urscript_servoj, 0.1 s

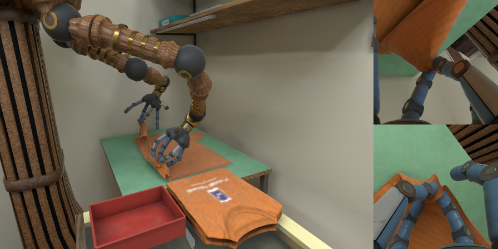R joints 38 75 -127 91 111 -81 -44, 418 -199 908, -71 0 -70, -3 100 3, 2, tips 0 -8 178, 45 0 179, 0 14 179, -45 0 179. L joints -53 69 108 104 -94 -98 34, 453 252 995, -58 0 -82, 0 -100 0, 0, tips 0 8 181, 124 0 174, 0 -11 183, -115 0 177. Torso joints 522. Base. Camera 88 -1196 1377, 41 87 -28, 90 -43 -3
servoj([0.6563, 1.3139, -2.2239, 1.5868, 1.9438, -1.4092, -0.7711]) # right
rq_move(252) # right
set_thumb([0.000, -0.008, 0.178]) # right
set_index([0.045, 0.000, 0.179]) # right
set_middle([0.000, 0.014, 0.179]) # right
set_ring([-0.045, 0.000, 0.179]) # right
servoj([-0.9204, 1.2009, 1.8868, 1.8157, -1.6344, -1.7177, 0.5872]) # left
rq_move(255) # left
set_thumb([0.000, 0.008, 0.181]) # left
set_index([0.124, 0.000, 0.174]) # left
set_middle([0.000, -0.011, 0.183]) # left
set_ring([-0.115, 0.000, 0.177]) # left
set_torso([0.522])
set_base([0.000, 0.000, 0.0000])

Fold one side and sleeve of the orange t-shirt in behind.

servoj([0.6446, 1.2947, -2.2244, 1.5475, 1.9764, -1.4546, -0.7906]) # right
rq_move(255) # right
set_thumb([0.000, -0.003, 0.174]) # right
set_middle([0.000, 0.006, 0.175]) # right
servoj([-0.9345, 1.1977, 1.8906, 1.8423, -1.6589, -1.7383, 0.5668]) # left
rq_move(254) # left
set_thumb([0.000, -0.012, 0.169]) # left
set_index([0.129, 0.000, 0.170]) # left
set_middle([0.000, 0.020, 0.163]) # left
set_base([0.000, 0.000, 0.0001])
